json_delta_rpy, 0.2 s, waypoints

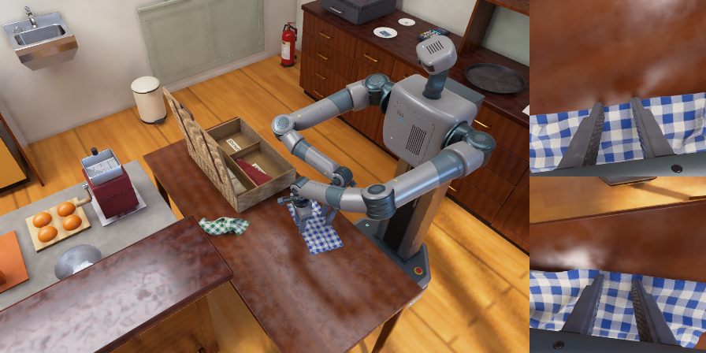R 455 -75 16, 16 -5 -99, 28 96 -1, 39. L 574 -110 14, -2 1 -100, -27 -96 0, 39. Base. Camera 1289 669 1403, -39 -58 -71, -82 57 -1

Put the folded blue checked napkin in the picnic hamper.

{"right": {"position": {"x": 0.0, "y": 0.3, "z": -4.4}}, "left": {"position": {"x": 0.0, "y": -0.1, "z": -4.9}, "rotation": {"roll": -0.3, "pitch": -0.7, "yaw": -0.1}}, "base": {"forward": 0.5, "left": -0.6, "turn_left": 0.0}}
